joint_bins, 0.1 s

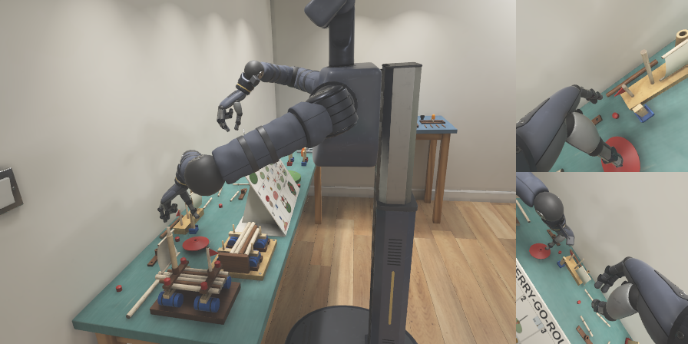R joints 97 58 -81 131 76 -74 50, 450 -150 352, 0 0 -100, 90 43 0, 18, tips 14 30 125, 24 63 125, 7 63 125, -10 40 66, -21 39 60. L joints 68 30 -88 91 43 -69 69, 582 93 97, -13 0 -99, -99 1 13, 96, tips 15 12 123, 24 -106 124, 7 -106 126, -10 -41 66, -21 -39 59. Torso joints 727. Base. Camera 31 1064 620, 25 -91 -33, -97 -24 -7

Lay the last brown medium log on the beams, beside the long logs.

128 128 128 128 128 128 128 48 128 128 128 128 128 128 128 128 128 128 128 128 128 128 128 127 124 125 121 120 135 130 255 128 128 128 128 128 128 128 128 128 128 128 128 128 128 128 128 128 128 128
